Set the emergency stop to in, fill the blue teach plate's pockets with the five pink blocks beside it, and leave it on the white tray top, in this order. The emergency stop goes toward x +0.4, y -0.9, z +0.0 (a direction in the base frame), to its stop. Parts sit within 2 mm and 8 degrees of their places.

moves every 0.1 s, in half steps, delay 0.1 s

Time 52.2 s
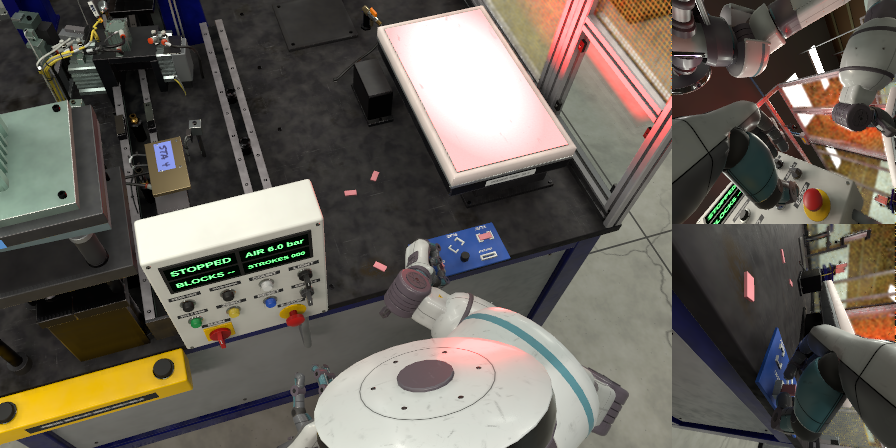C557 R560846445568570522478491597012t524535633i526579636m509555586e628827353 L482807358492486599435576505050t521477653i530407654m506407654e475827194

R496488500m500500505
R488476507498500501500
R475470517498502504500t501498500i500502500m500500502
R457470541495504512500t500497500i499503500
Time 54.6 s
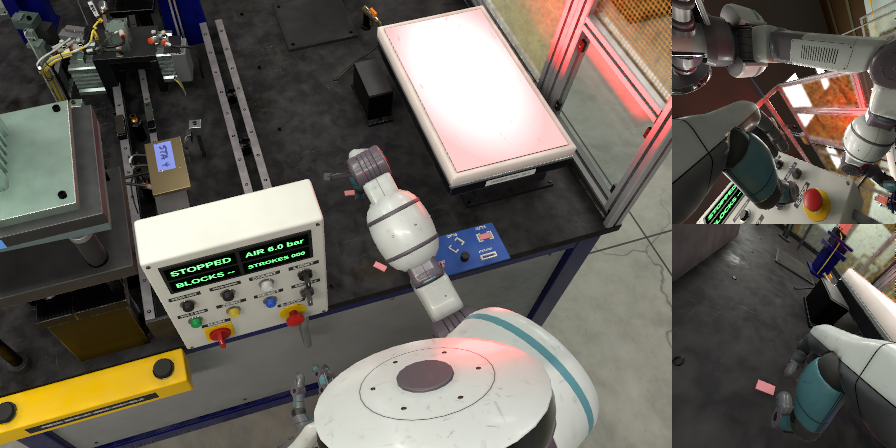C557 R509844506500600498502502600013t524535634i526582635m509554592e565832390 L482807358492486599435576505050t521477653i530407654m506407654e475827194

R480528502500494500500
R478532501500492500500
R484532500
R491522501501496502500
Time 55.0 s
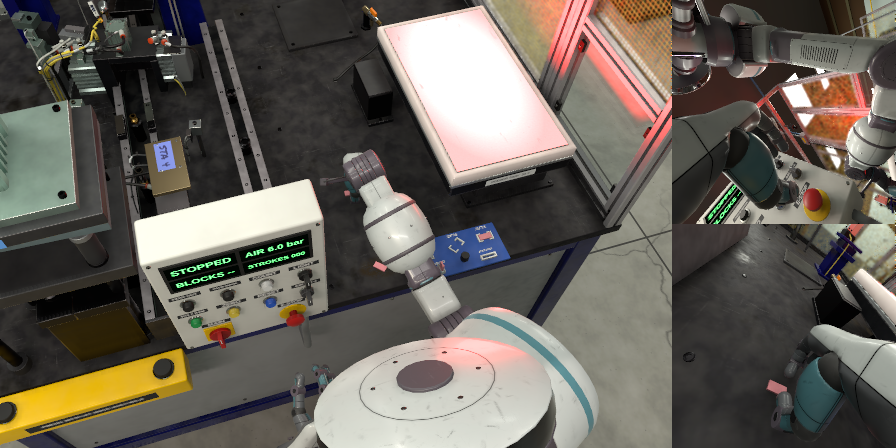C557 R505849507501600497498503600013t524535634i526582635m509554592e564832390 L482807358492486599435576505050t521477653i530407654m506407654e475827194

R498516501
R500510500
hold
hold
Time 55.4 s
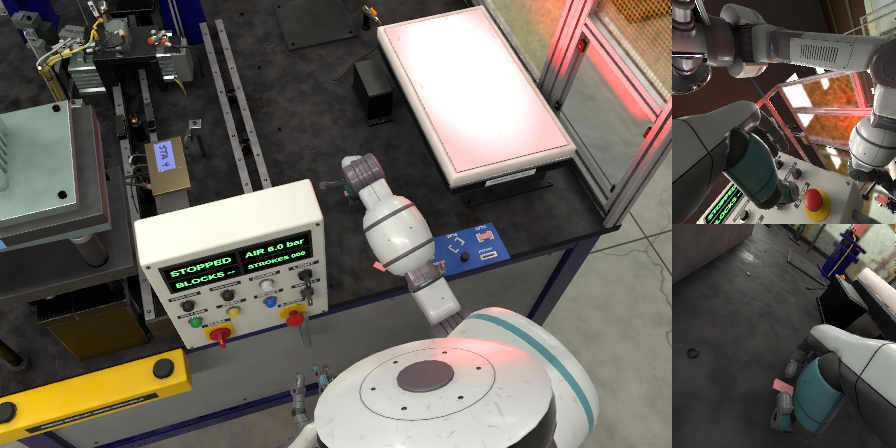C557 R505852507500600498497502600013t524535634i526582635m509554592e564832389 L482807358492486599435576505050t521477653i530407654m506407654e475827194

Rt500502500i500499501
Rt500506500i500496501
Rt500505500
Ri500495500
Ri500495500
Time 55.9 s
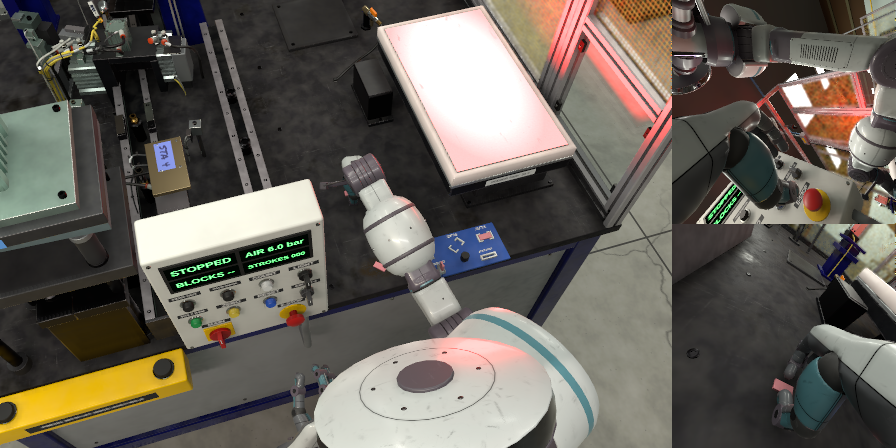C557 R505852507500600498497502600007t524539634i526579635m509554592e564833389 L482807358492486599435576505050t521477653i530407654m506407654e475827194

Ri500495500
Rt500502500i500496501
Rt500503500i500496501
Rt500504500i500496501
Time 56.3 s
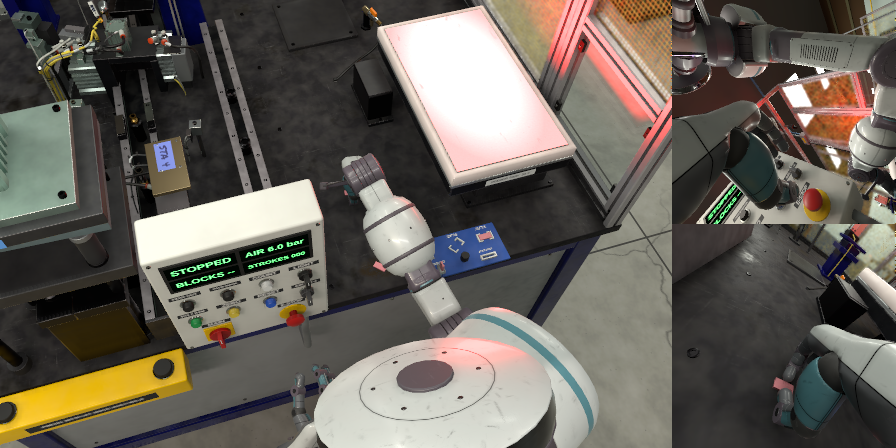C557 R505852507500600498497502600003t524540634i527573635m509554592e564833389 L482807358492486599435576505050t521477653i530407654m506407654e475827194

Rt500501499i500499499
Rt501503498i501497498m500500497
Rm500499496
Rt501504498i501496498
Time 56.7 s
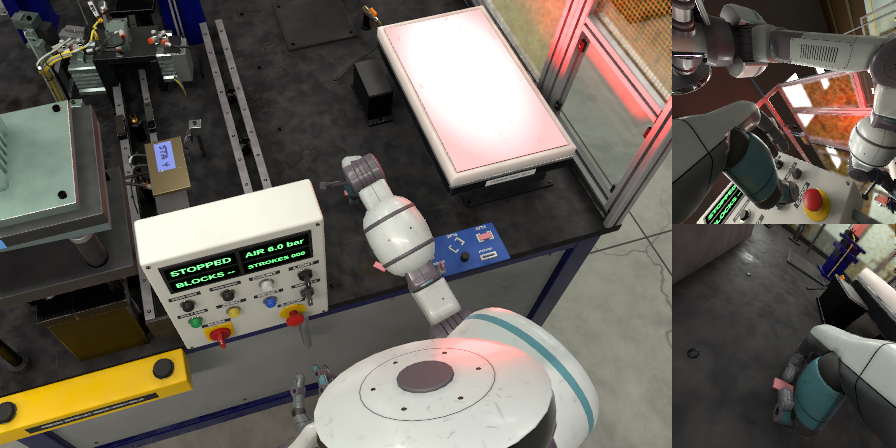C557 R505852507500600498497502600002t524541633i527572635m509555592e564833389 L482807358492486599435576505050t521477653i530407654m506407654e475827194

R500500500m500500496
R500498500
R500490500m500500496
R500478500m500500496
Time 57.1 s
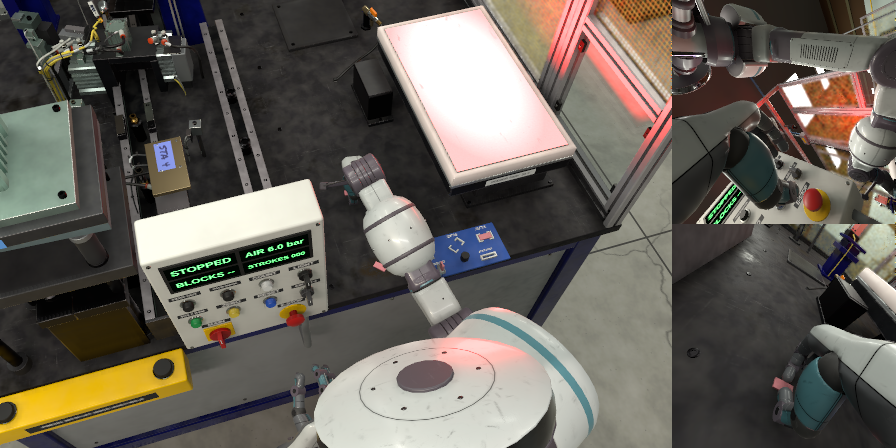C557 R505852507500600498497502600001t524541633i527572635m509554587e564833389 L482807358492486599435576505050t521477653i530407654m506407654e475827194

R500464500
R500456500t500504499m500501497
R500460500
R500472500
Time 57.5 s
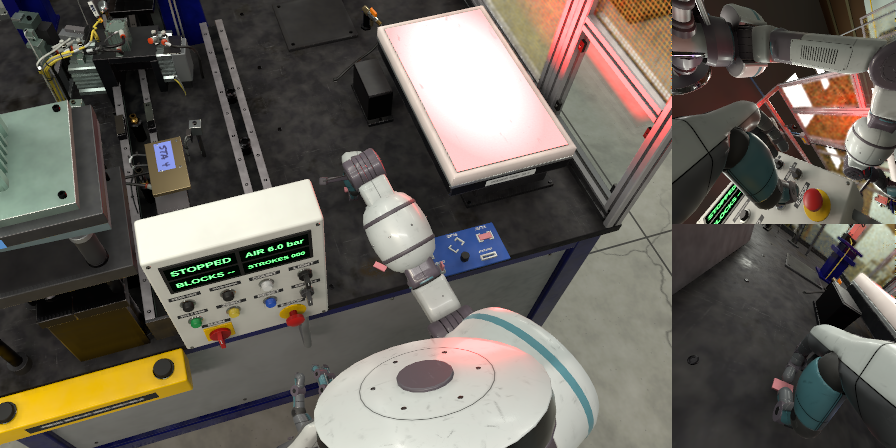C557 R505847507500600498497502600001t524541633i527572635m509554583e563832390 L482807358492486599435576505050t521477653i530407654m506407654e475827194

R500488500
hold
hold
R512500493500494500500
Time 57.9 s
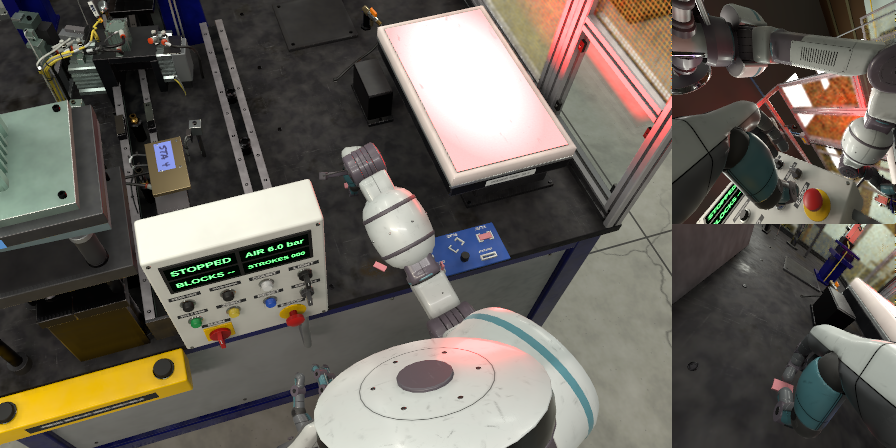C557 R505842507500600498497502600002t524541634i527572635m509555582e563831392 L482807358492486599435576505050t521477653i530407654m506407654e475827194

R530498483500484500500
R559496466500468500500
R583492448500456500500
R602490432498444501500
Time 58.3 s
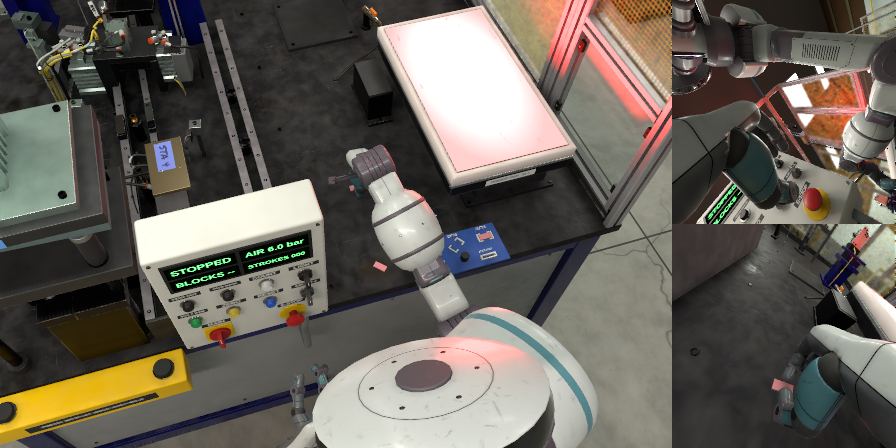C557 R510841503501600498486502599002t524541634i527572635m509555582e571832390 L481807358492486599435576505050t521477653i530407654m506407654e475827194

R609486424499440503500
R608482420500440504500
R609482417500446507500
R610488419501454509500
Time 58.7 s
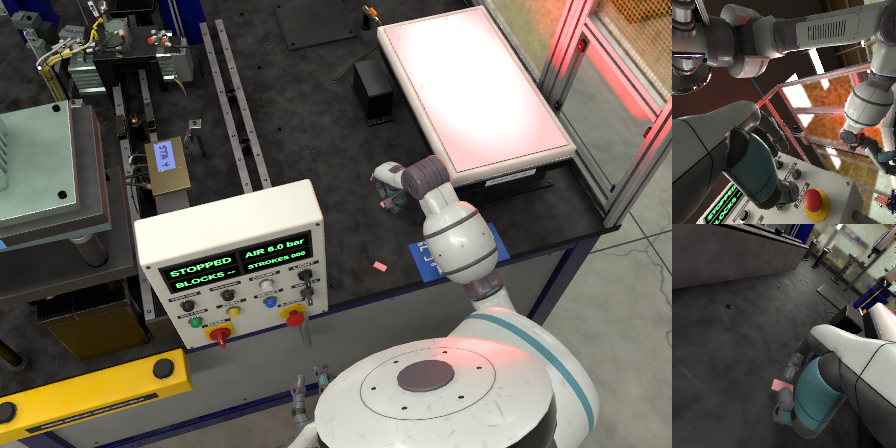C557 R531839489501600500448500586002t524541634i527572635m509555581e599832380 L482807358492486599435576505050t521477653i530407654m506407654e474827194

R614496421501464511500e602488412
R616510429501476513500e579494400
R617522438501486513500e561498394
R609532449501494513500e545498401
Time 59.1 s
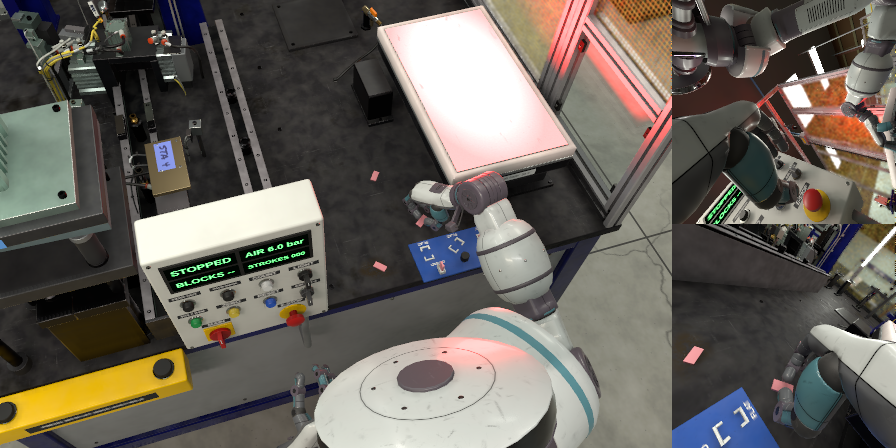C557 R550837474495600503429495570002t524541634i527572635m509555581e620829362 L482807358492486599435576505050t521477653i530407654m506407654e474827194

R595538461501498511500e530500416
R565534477
R537530488499500503500
R514518497
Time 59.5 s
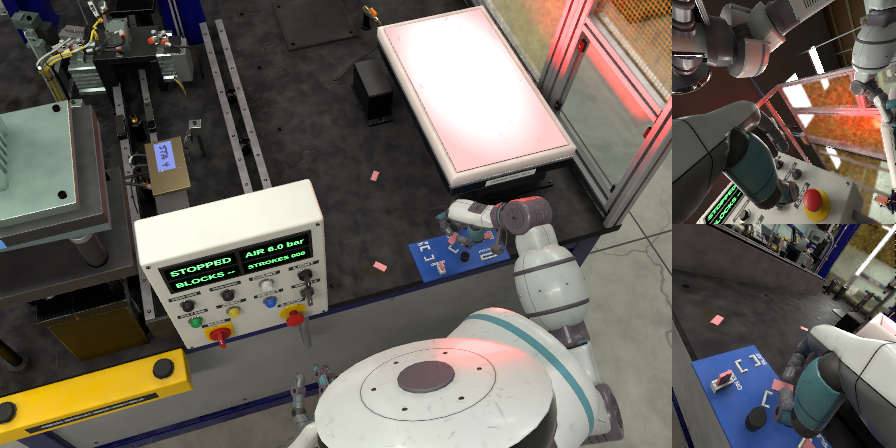C557 R571844464487599505427487567002t524541634i527572635m509555581e627830344 L482807357492486599435576505050t521477653i530407654m506407654e475827194

R504512500
R500506500
hold
hold
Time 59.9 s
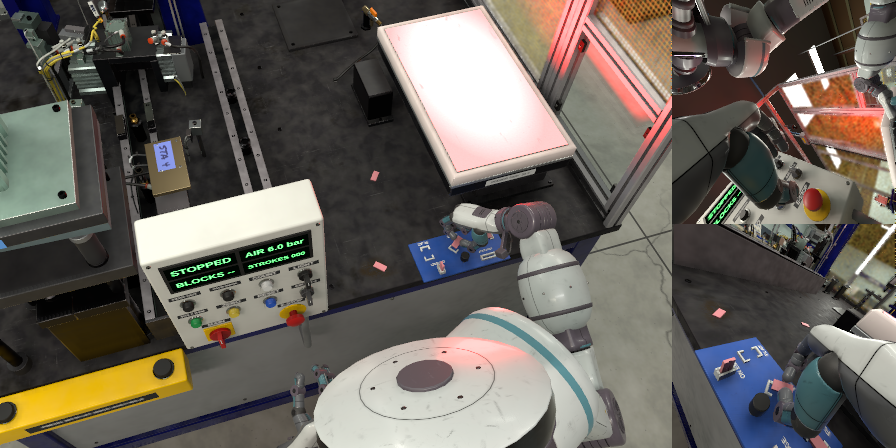C557 R573846464486599504427487567002t524541634i527572635m509555581e627830343 L482807358492486599435576505050t521477653i530407654m506407654e475827194

hold
R498504501
R497510499
R499514498
R500512500
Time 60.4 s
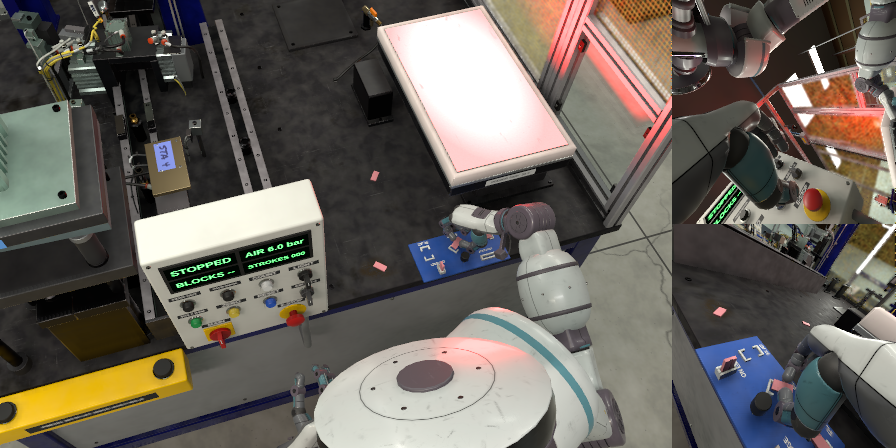C557 R572847464486599504427487567002t524541634i527572635m509555581e627830343 L482807358492486599435576505050t521477653i530407654m506407654e475827194

R500506500
R499502498498500501500
R499502498495500503500
R500502500492500507500
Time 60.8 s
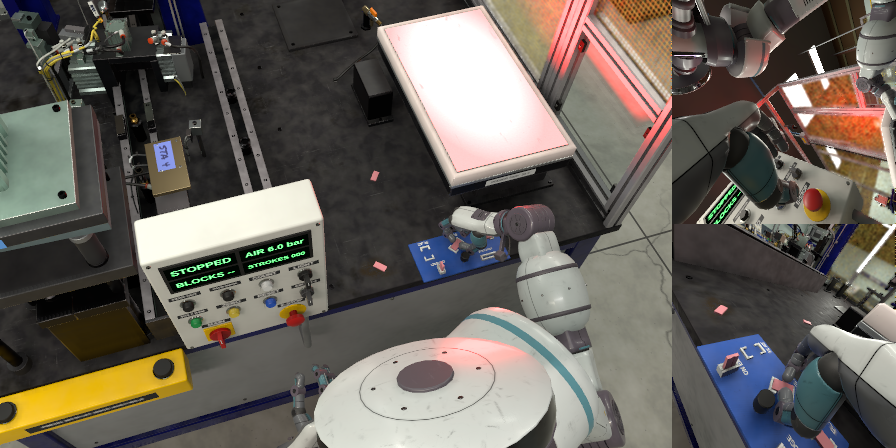C557 R572849464486599504427487567002t524541634i527572635m509555581e626830342 L482807358492486599435576505050t521477653i530407654m506407654e475827194

R502504499488500507500
R502504499484498504500
R501504502482498497500
R499504503482500489500
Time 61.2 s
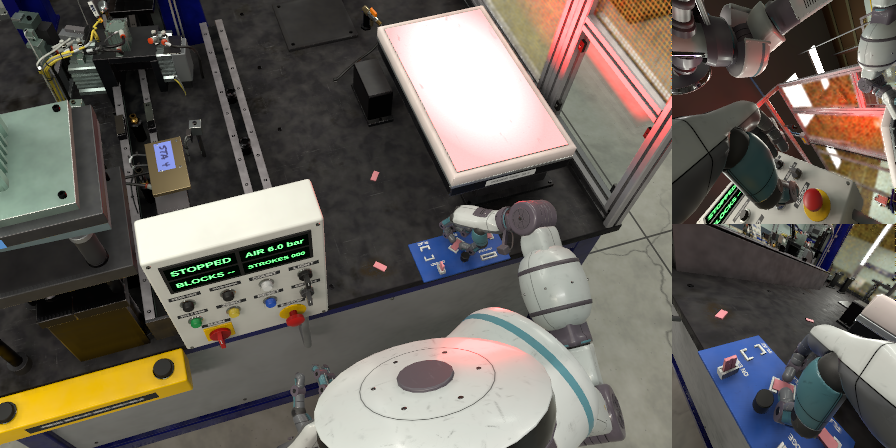C557 R572849463482598495427490567001t523542634i527572635m509555581e627829345 L482807358492486599435576505050t521477653i530407654m506407654e475827194

R499504503487502485500
R499504503490500487500
hold
R501502502498500497500
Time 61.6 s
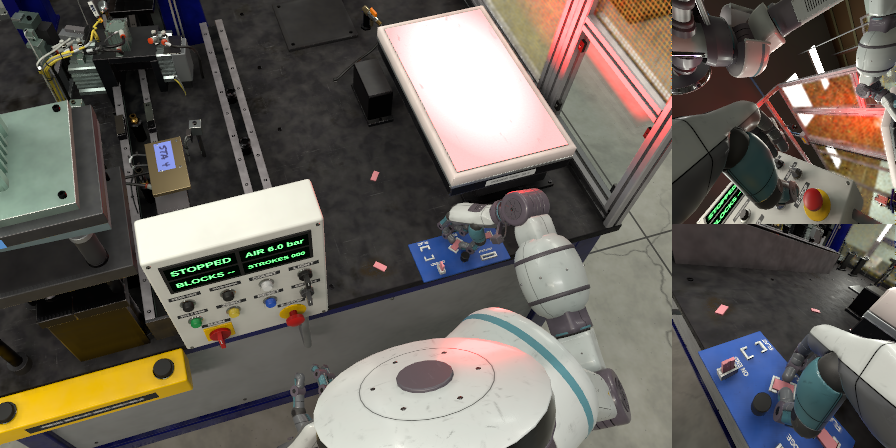C557 R572850463490598486427503568002t524542634i527572635m509555581e630826352 L482807358492486599435576505050t521477653i530407654m506407654e475827194

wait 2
Rt501503499i500497499m500500499
Rt500501500i500499500m500500499
Rt500499500i500501500m500500501
Rm500500501
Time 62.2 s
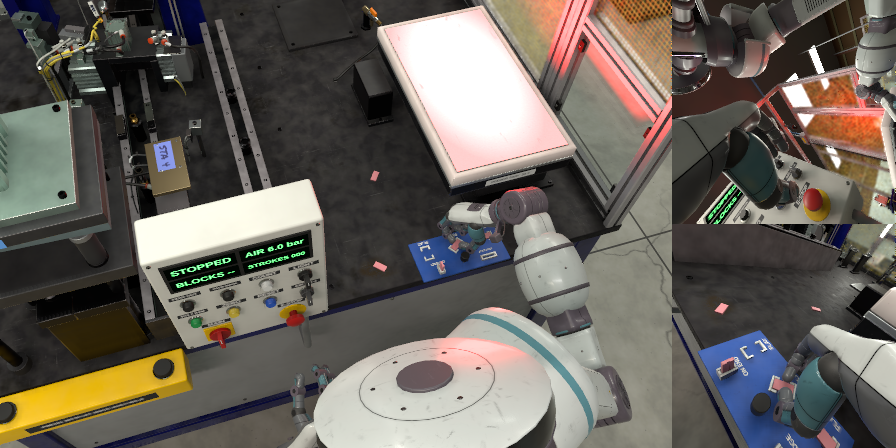C557 R573850463492599485427504568002t524542634i527572635m509555581e630826353 L482807358492486599435576505050t521477653i530407654m506407654e475827194

Rt500498500i500501500
Rt500498500i500502500
Rt500496500i500504500
Ri500505500
Ri500503500
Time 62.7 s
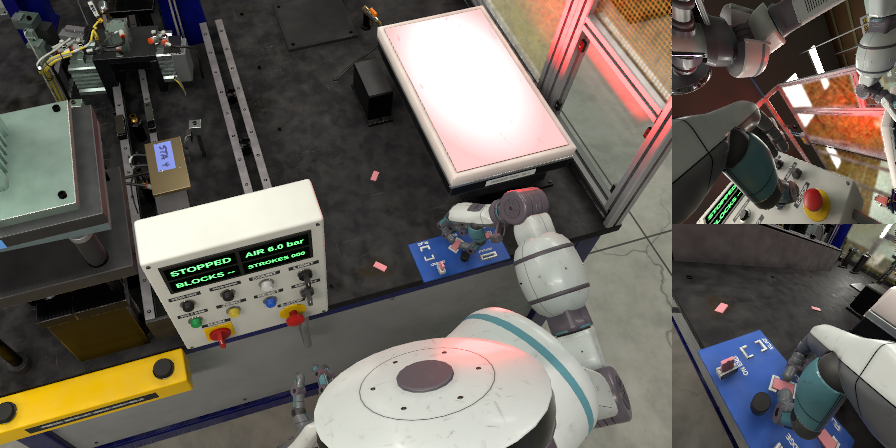C557 R573850464491599485427504568005t524539633i527575635m509555582e630826353 L482807358492486599435576505050t521477653i530407654m506407654e475827194

hold
hold
R498496501
R498488501i499501500
R495470499499502503500t500496500i499505500m500499505e495500507
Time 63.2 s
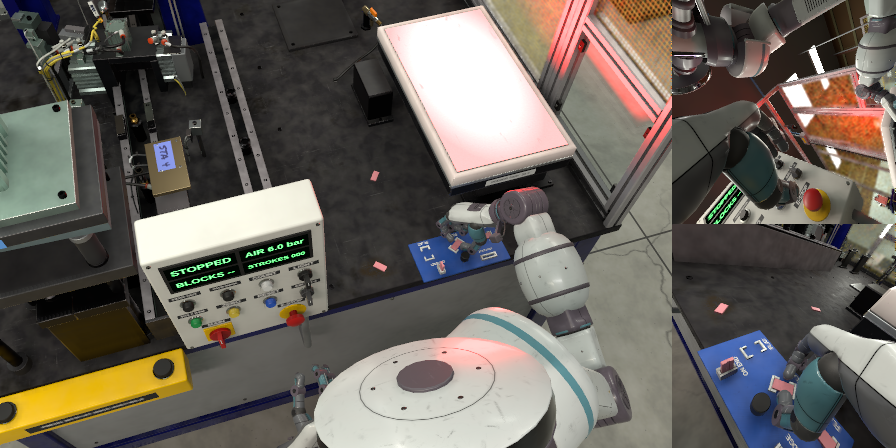C557 R572850464491599485427504568009t524537633i527578635m509555582e630826353 L482807358492486599435576505050t521477653i530407654m506407654e475827194

R488452495496506505500t500493500i498508500m500500507e493502511
R466438492492516509500t500490500i498511500m500500508
R442438492486526512500m500500506
R415448500485540518500m500500504
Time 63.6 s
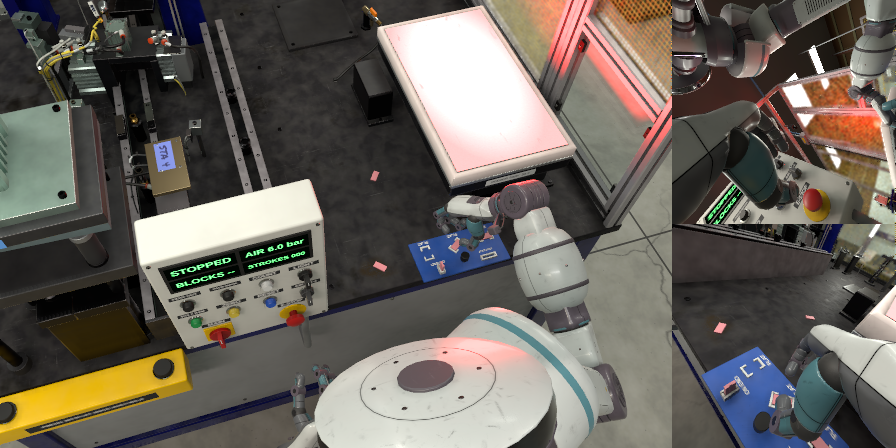C557 R569841463487598483430503572019t524531633i525585635m509555588e629826355 L482807358492486599435576505050t521477653i530407654m506407654e475827194

R397466513486552520500
R388488530487560521500m500500501e394552503
R390504545490562522500e375554500
R397516561494562522500e366550496
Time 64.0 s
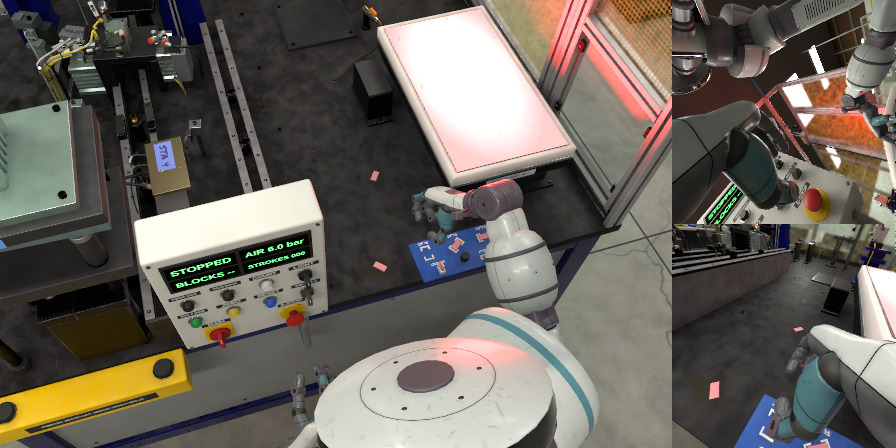C557 R550834465468593481457504590025t524526633i525590635m509554592e614834357 L482807358491486599435576505050t521477653i530407654m506407654e475827194

R406524573497562523500e362542496
R420528585499558522500
R433532596501554522500e406516510
R453530607506550522500e431504521
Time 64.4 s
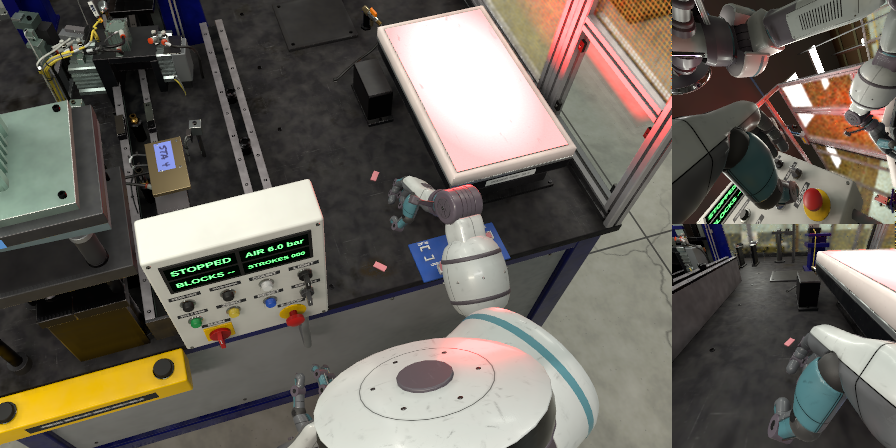C557 R528838482446584497502505600025t524526633i525590635m509554592e587842358 L482807358491486599435576505050t521477653i530407654m506407654e475827194

R471530614506544522500e463496533
R489526610506536519500e469494538
R501520603507528517500
R507512577507520512500
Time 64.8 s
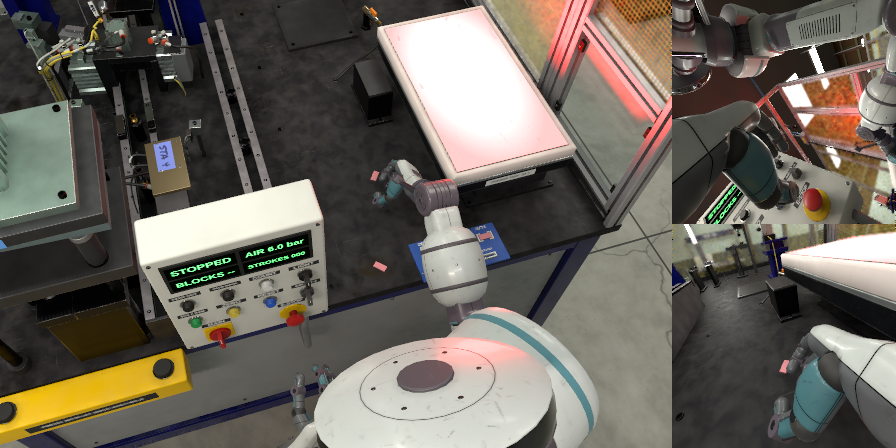C557 R522842505435575515529506596025t524526633i525590635m509554592e578842365 L482807358491486599435576505050t521477653i530407654m506407654e475827194

R506508547505512509500
R506506519
hold
hold
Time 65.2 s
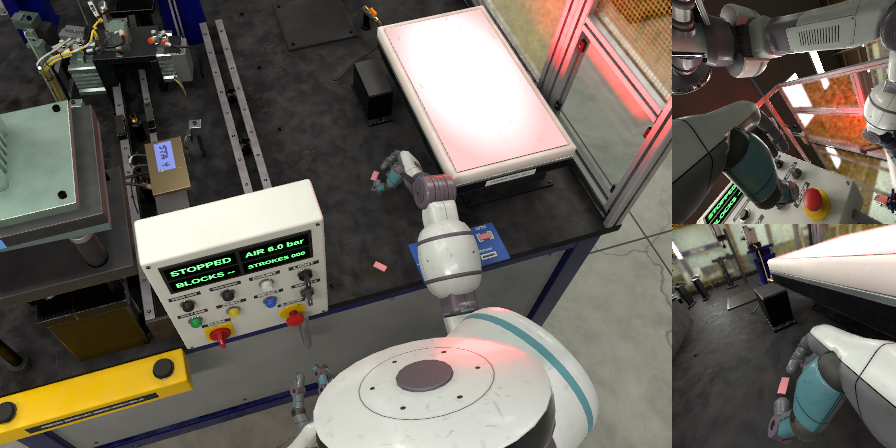C557 R523843514432571521535505594025t524526633i525590635m509554592e573841370 L482807358492486599435576505050t521477653i530407654m506407654e475827194

hold
hold
hold
R498506508
R494514517500502500500
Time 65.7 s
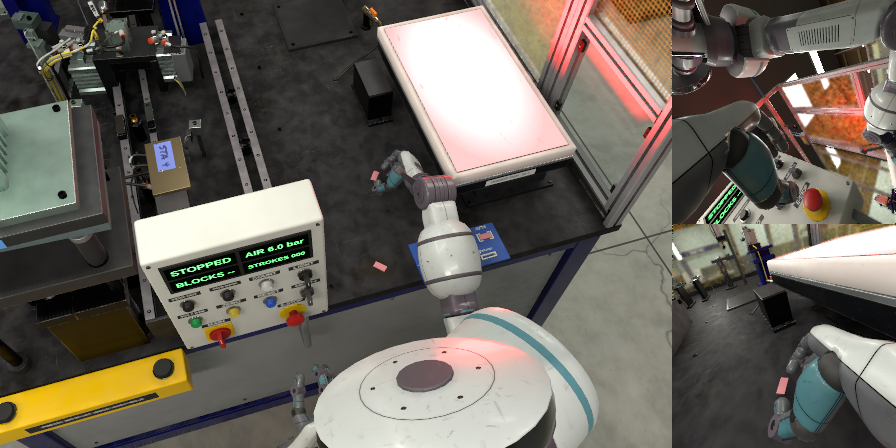C557 R524844514433571522535505594025t524526633i525590635m509554592e573841370 L482807358492486599435576505050t521477653i530407654m506407654e475827194

R491524528500504500500
R489530534502504499500
R493530527
R495534515500502500500
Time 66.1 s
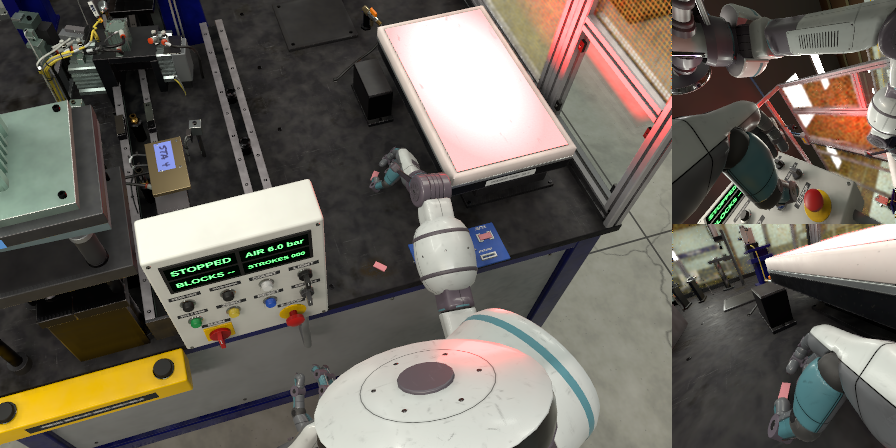C557 R522847519433571523537504593025t524526633i525590635m509554592e570840373 L482807357492486599435576505050t521477653i530407654m506407654e475827194

R500502507500500500500
L499498505
hold
hold
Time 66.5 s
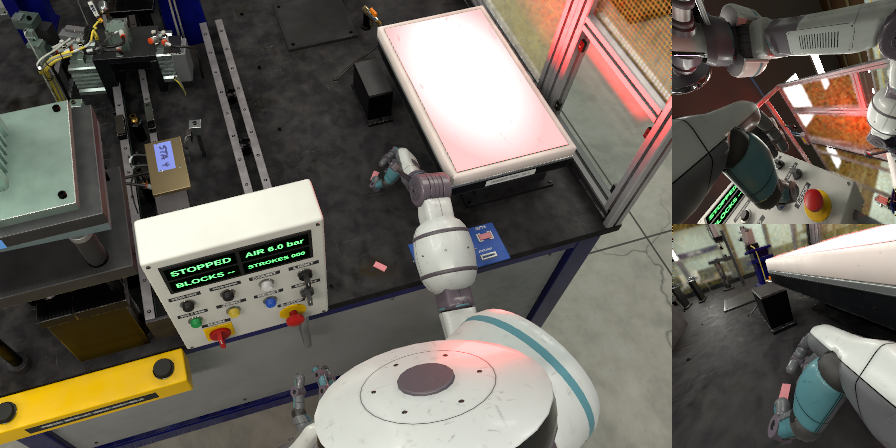C557 R522846520433571524537504593025t524526633i525590635m509554592e570839373 L482807357492486599435576505050t521477653i530407654m506407654e475827194

hold
R499498503
R500492500
R501488497
R500488496
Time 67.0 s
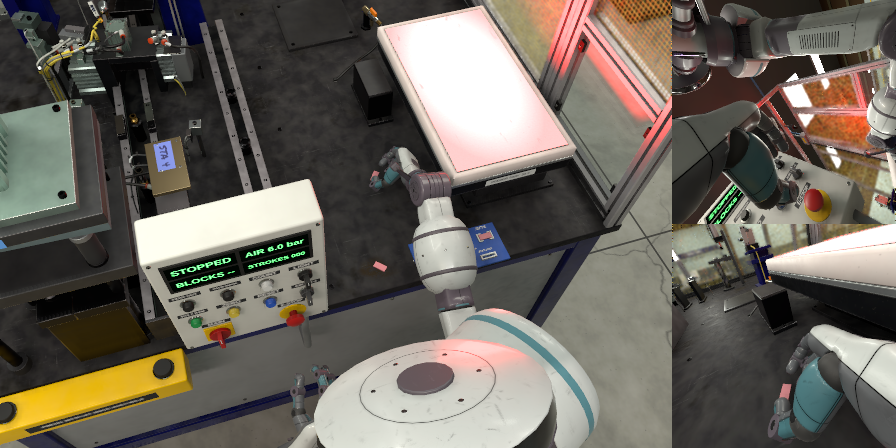C557 R522846520433571523537504593025t524526633i525590635m509554592e570840373 L482807357492486599435576505050t521477653i530407654m506407654e475827194

hold
hold
hold
hold
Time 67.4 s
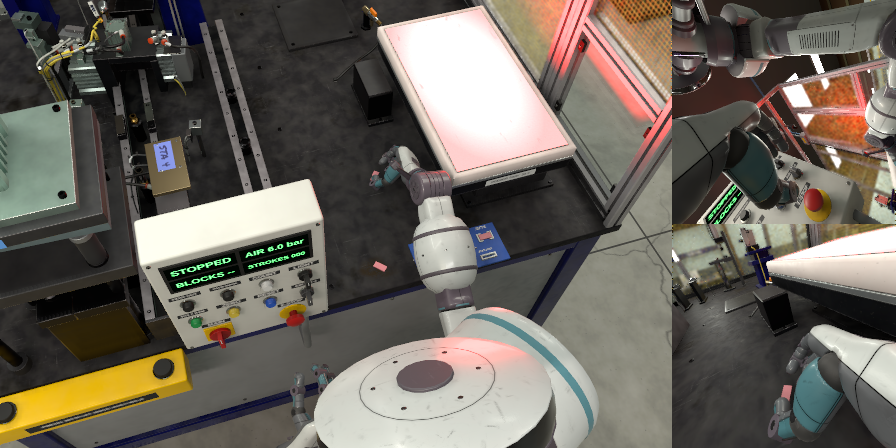C557 R522844519433571523537504593025t524526633i525590635m509554592e570840373 L482807358492486599435576505050t521477653i530407654m506407654e475827194

R502500492
R503498482
R505498476500502500500
R503498477
